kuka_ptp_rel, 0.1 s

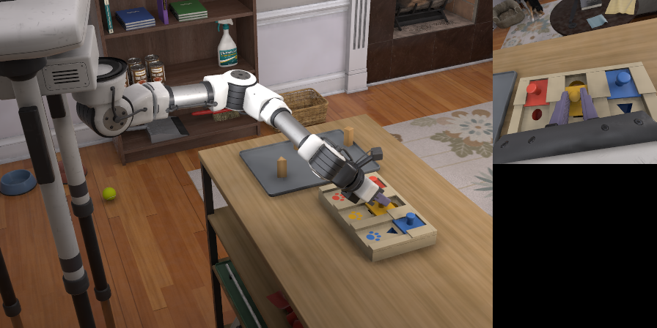R joints -27 83 98 97 145 84 -94, 876 -146 64, 69 22 -69, 29 -96 0, 21. Torso joints 634. Base. Camera 374 -1357 966, 12 84 -53, 99 -16 -4

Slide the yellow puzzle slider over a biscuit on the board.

PTP_REL {A1 0.31, A2 0.00, A3 -0.15, A4 -1.43, A5 -0.15, A6 -0.85, A7 0.75}
GRIP(19.1)
